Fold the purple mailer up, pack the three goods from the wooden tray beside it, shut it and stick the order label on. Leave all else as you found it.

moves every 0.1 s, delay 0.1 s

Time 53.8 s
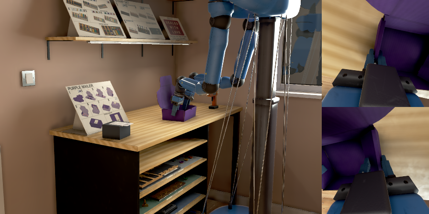C510 R542614904476597506543505590036e624557858 L520616854478597510542500591013e568557777

R502514505510500502494 L499510503499500506500
R502514506511500507500 L497511506500501512500
R501512509512499509500 L495508503500501515500
R498508510512499509500 L492506498500501515500
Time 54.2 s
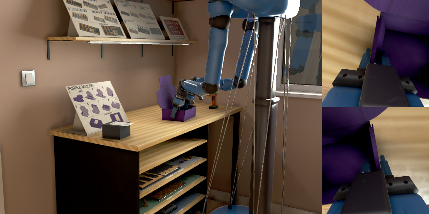C510 R543619906469593521542493590030e630558854 L519620855464593509542508590030e570558776

R498503511510499509500 L491502496501501513500
R499500512507499507500 L491499493501501510500
R501498512504500504500 L492498491500501506500
R502497509 L494497492499500502500
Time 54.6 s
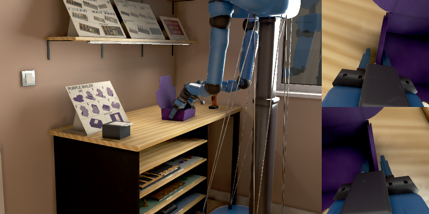C510 R542619910459586530542489590030e634559851 L516620854451586512543512590030e572558772

R502502507 L497502493
R502508505 L498510493
R503514505 L499516493
R503519505 L498519493
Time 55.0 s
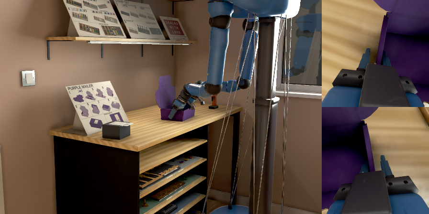C510 R542621911458586530542490590031e633558852 L515621854450586514543510590031e572558772

R503517505 L498518493
hold
hold
R503514505502500499500
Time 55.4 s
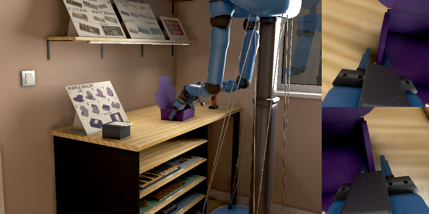C510 R542622911459586529542490590031e633558852 L516622854452587513543510590031e572558773

L497514493
hold
hold
hold
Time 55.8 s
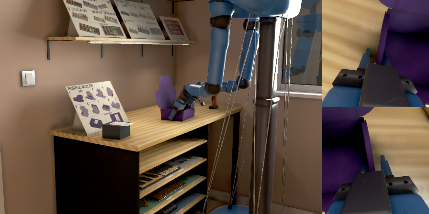C510 R542622911459586530542489590031e633558852 L516622854452587513543510590031e571558773

R503515506 L497516493
R503517506 L497518493
R503518506 L496518493
hold
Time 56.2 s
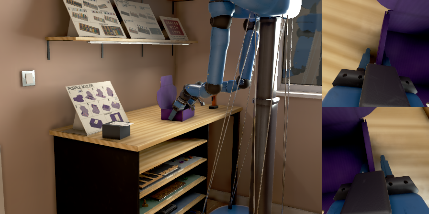C510 R542622911459586529542490590031e632558853 L516622854452587513543510590031e571558774

hold
hold
R503519507 L496520491
R503521508 L496522491
hold
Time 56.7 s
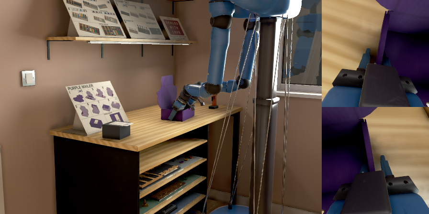C510 R542622911459587529542490590031e632558853 L516622854453587513543510590031e571558774

R503522508
hold
hold
hold
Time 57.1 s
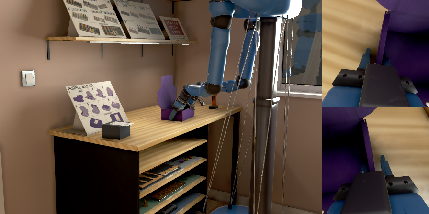C510 R542622911459587529542489590031e632558853 L516622854453587513543510590030e571558774

R501520507503500503500 L495521494498501506500
R500519505504500505500 L494520497499501508500
R498519504505500506500 L495520500500501508500
R498519502 L496520501500500508500
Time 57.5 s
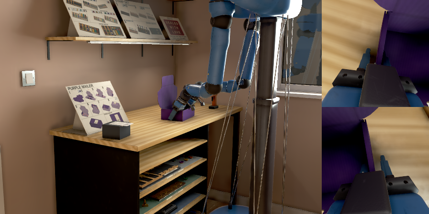C510 R542622911458585530542489590031e633558852 L516622854451586514543510590030e571558773

R498519500503500505500 L497519502501500507500
R498516499502501504506 L497517503501499505506
R498506498499502500500 L498506503499498501500
R497495497497503495500 L497495505497497497500
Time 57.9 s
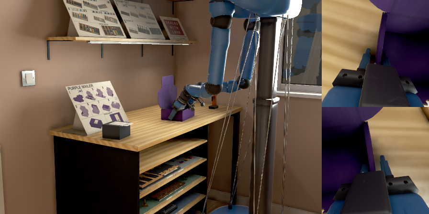C510 R541621910456585528541491591030e633559852 L516622855453587517545508589030e572558773

R496488498494503493500 L497488506498497493500
R498485498491502491500 L500485504499497489500
R502488496490501490500 L504487500499499487500
R502490496491500491500 L504490499499500488500
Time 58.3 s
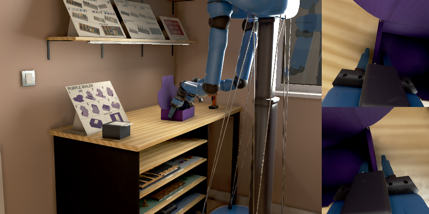C510 R540617909469593518543497590036e626557857 L516618857466593512543504590036e568557777

R501495498495500494500 L502495499500500492500
hold
hold
hold
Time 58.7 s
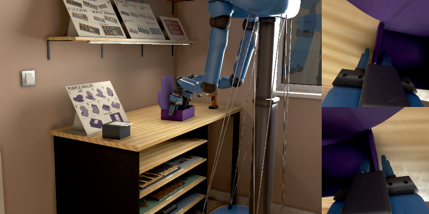C510 R541615908476596512543500590036e623556858 L517615856476596512544500590036e567557778

hold
hold
R501500499
R502500499 L501500499
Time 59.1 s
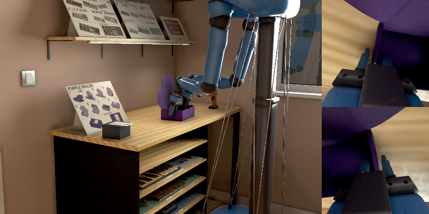C510 R541615908475596512543500590036e623557858 L517615856476596512544500590036e567557778

hold
hold
R503484499500500502500 L503484499501499502500
R506468498501500504500 L506467498501499504500
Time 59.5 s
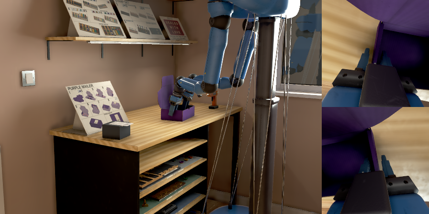C510 R541614908475596512543500590036e624557858 L517615856475596512543500590036e568557777

R507462497502500505500 L508461497502499504500
R511465497502500504535 L508465495502500504500
R527479500499502501500 L508478490501500503500
R544494503497505497500 L509492484
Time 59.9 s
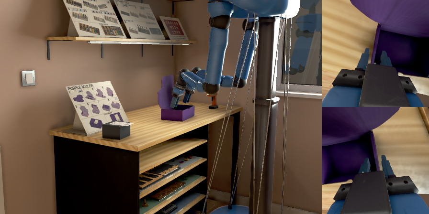C510 R546599907469594514543500590036e631558854 L520599854469594515543500590036e571558773

R552502504497506495500 L509499480
R553504505498506495500 L510500479
R552510506500505494500 L510501479
R547515507500505494500 L509503480
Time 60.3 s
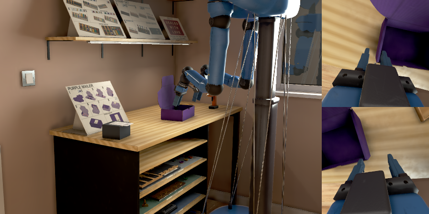C510 R568599909476596513551501586071e641559847 L524598846469594514542500591036e575559765

R528512505500503496500 L505502488
R509505502 L501501497
hold
hold
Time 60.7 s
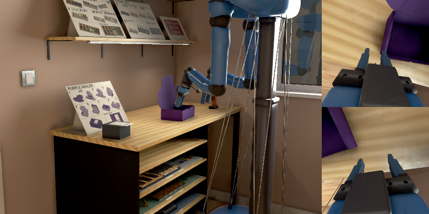C510 R579603910481597514554498584071e644559844 L526598841469594514542500591036e576559762

L500500500
hold
B500499502
B499494507
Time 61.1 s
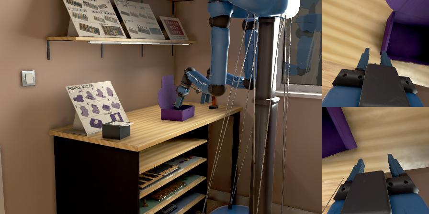C510 R578603910481597514554498584071e644559845 L526598842469594514542500591036e576559762

B498488515
B498481523
B497474530
B497468536
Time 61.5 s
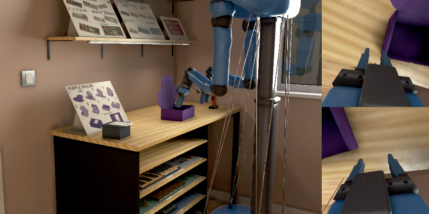C510 R576603911481597513549498587071e645559851 L527598840468594513537500593036e584559764

B496464542
B496460547
B496456552
B497453556
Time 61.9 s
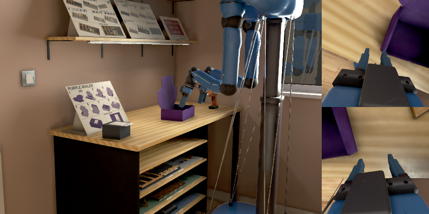C510 R572603917479597510537498593071e648559867 L533598840467594508525500597036e600559772

B497450559
B496448561
B496448562
B496448562
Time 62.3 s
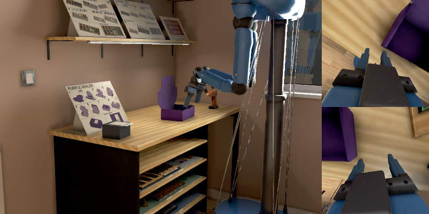C510 R564603922478597506519498598071e648559888 L540598839466594502506500600036e618559785

B496449561
B496450559
B496453556
B496456552
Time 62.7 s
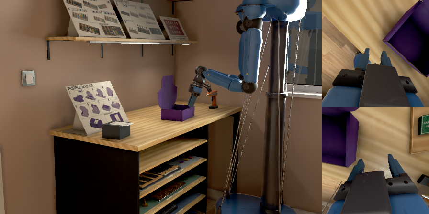C510 R555603926477597502501498600071e644559908 L547598840466594495488500599036e633559801

B497460548
B497465542
B497470536
B497476529
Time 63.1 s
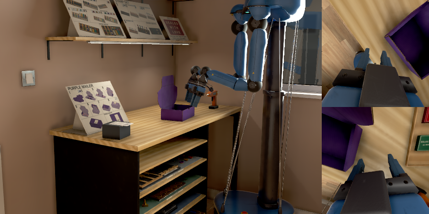C510 R548603929477597498487498599071e639559921 L552598842467594491474501597036e643559815

B498482522
B498488514
B499494507
hold
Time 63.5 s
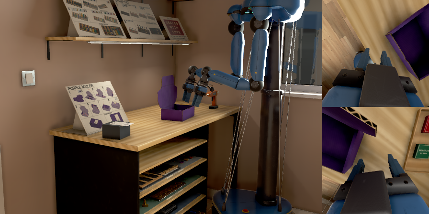C510 R545603929477597497481498598071e637559926 L554598843468594489468500595036e646559820

hold
hold
hold
hold
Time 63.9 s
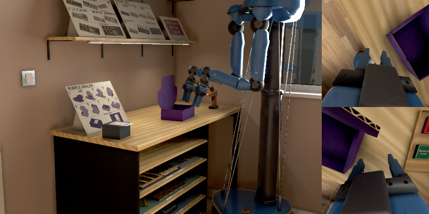C510 R545603928477597497481498598071e637559926 L554598842468594489468500595036e646559820

R498503525500504496500
R496507548501507492500
R494508555501508491500
R494508555501509492500
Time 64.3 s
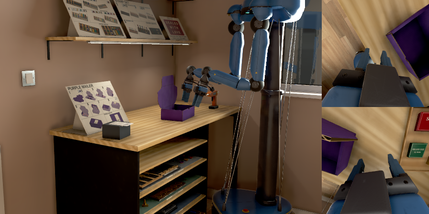C510 R544605942484599499487499599071e629559928 L554598843468594489468500595036e646559820

R495507555500509492500
R496506555500509492500
R496506556500509493500
R496506552500508494500
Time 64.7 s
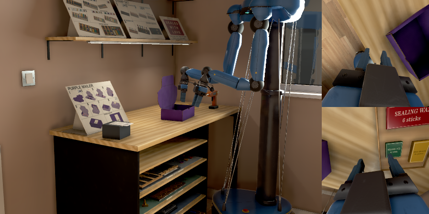C510 R542608966496600499501501600071e615557935 L554598843468594489468500595036e646559820

R498503532
R500500510501501499500
hold
hold
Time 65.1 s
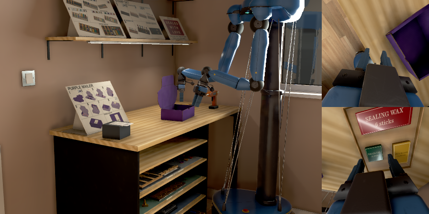C510 R541610977500600499506501600071e611555939 L554598843468594489468500595036e646559820

hold
hold
R499500501
L499499501
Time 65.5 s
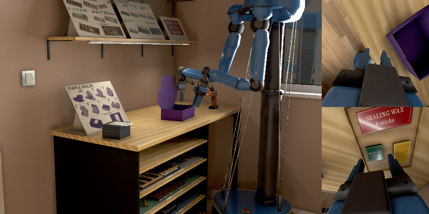C510 R541609977500600500506500600071e611555939 L554598843468594489468500595036e646559820

R499500500
hold
hold
hold
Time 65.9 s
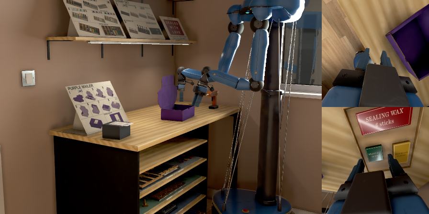C510 R541609977500600500506500600071e611555939 L554598843468594489468500595036e645559820

R501516500
R502532499500499500500
R502530499
R500520500500499500497
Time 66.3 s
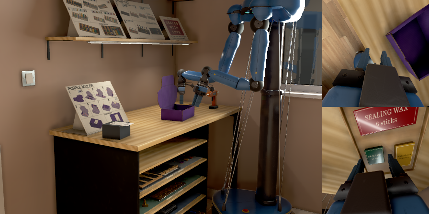C510 R542618977500600500505500600071e611555939 L554598843468594489468500595036e645559820

R500512500
R500508500
hold
R500501500501500501497
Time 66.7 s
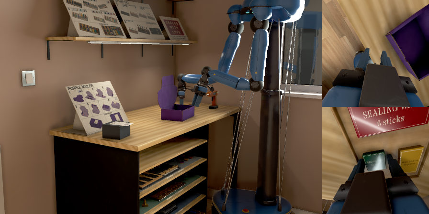C510 R542624977501600499504500600068e611555939 L554598843468594489468500595036e645559820

hold
R501499500500500500497
R500499500
R500500500500500500497
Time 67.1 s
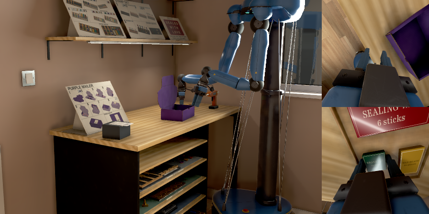C510 R542623977500600500504500600062e611555939 L554598843468594489468500595036e645559820

R500500500
R500499500500500500497
hold
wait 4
R500497500
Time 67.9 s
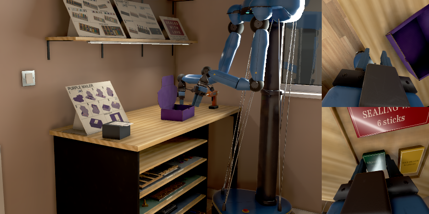C510 R542623977500600500504500600058e611555939 L554598843468594489468500595036e645559820

R500483500
R502469496500499500500
R508469475500491500500
R514475453500483501500
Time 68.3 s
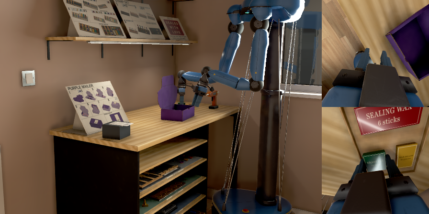C510 R543613972500600500499500600058e614556936 L554598843468594489468500595036e645559820

R515479441500480501500
R513480438501479501500
R508482438500478502500
R504483438499478502500
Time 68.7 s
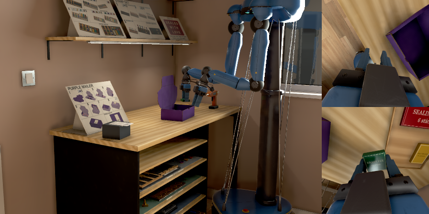C510 R547604946497600501468498595058e626559928 L554598843468594489468500595036e645559820

R500485437500478502500
R496487437500478503500
R491489436499479504500
R487490436499480504500
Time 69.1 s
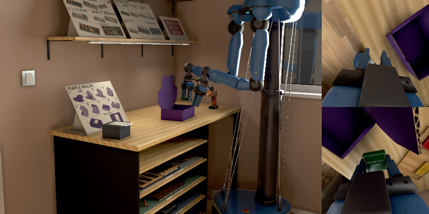C510 R545598919492600500440495580058e627559926 L554598843468594489468500595036e645559820

R483494436500480504500
R479497437500481505500
R476500438500482506500
R474502439500483507500
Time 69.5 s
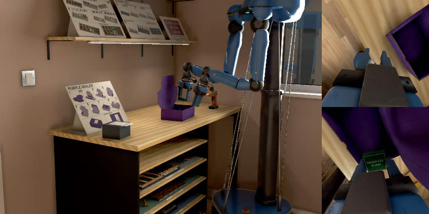C510 R536596892485599498420489559058e618557920 L554598843468594489468500595036e645559820

R472506440501485507500
R473508445501487507500
R484506465500492505500
R495502487
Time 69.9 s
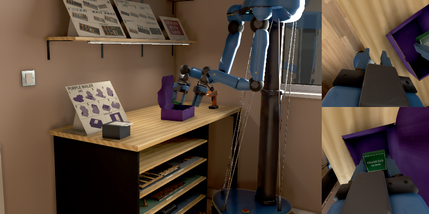C510 R526599870477597496412481544058e608554912 L554598843468594489468500595036e645559820

hold
L501499501
hold
hold
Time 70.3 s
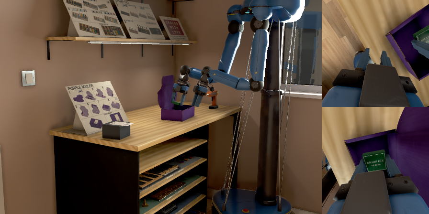C510 R526599870476597496412480544058e608554912 L554598843468594489468500595036e645559820

R495517502502499490500
R491534504504499480500
R492541504503500482500
R496544503502500490500
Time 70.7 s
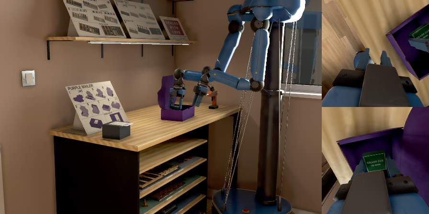C510 R523611871497600499410498543058e596549908 L554598843468594489468500595036e645559820

R500538502
R502524501500500500514
R502512500
hold
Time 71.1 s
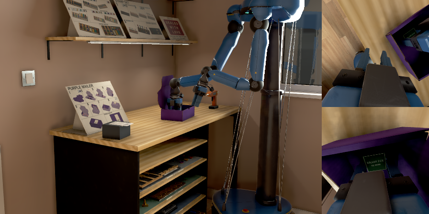C510 R523624872500600500410500543058e593547906 L554598843468594489468500595036e645559820

hold
hold
hold
hold
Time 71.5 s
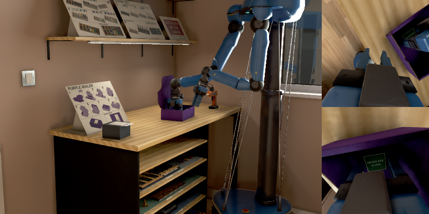C510 R523624872500600500410500543072e593547906 L554598843468594489468500595036e645559820

hold
hold
hold
R501476499499500504500
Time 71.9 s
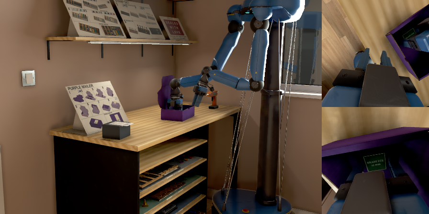C510 R523624872500600500410500543072e593547906 L554598843468594489468500595036e645559820

R502452499498500509500
R505444499498500514500
R509447502497502518495
R519464521496508512500
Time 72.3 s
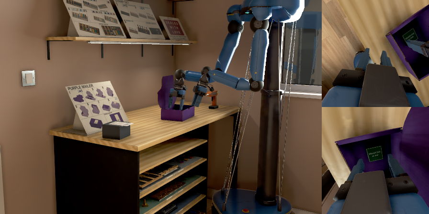C510 R525602872480598497412483544072e606554912 L554598843468594489468500595036e645559820

R527483541495513503500
R528493552495516499500
R526497555496517498500
R524499557497518497500
